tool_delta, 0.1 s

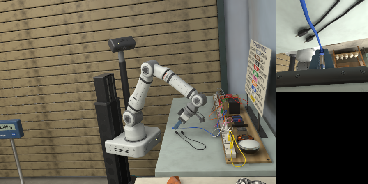R 149 650 1609, -62 74 26, -39 0 -92, 11. Base. Camera 1534, -3 25 97, 99 12 0

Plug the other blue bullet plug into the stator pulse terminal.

R500506443499522499489 B500500500
